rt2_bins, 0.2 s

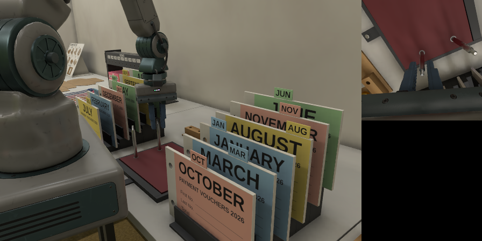R 375 227 96, 0 0 -100, -98 22 0, 17. Base. Camera 73 -509 364, 43 85 -31, 88 -47 -5

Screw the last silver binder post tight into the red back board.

0 128 128 128 128 128 212 215 128 128 128
